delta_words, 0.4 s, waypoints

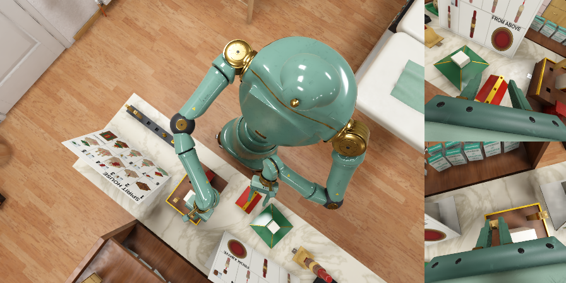R -84 1154 -145, -31 86 -41, -79 0 61, 15. L 199 1163 -84, -23 67 -71, -95 0 30, 58. Base. Camera 2166, 0 99 16, 100 0 0

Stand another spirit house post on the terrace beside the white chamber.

R down 3 away 1 tipaway 0 close 15 L right 0 B500500500
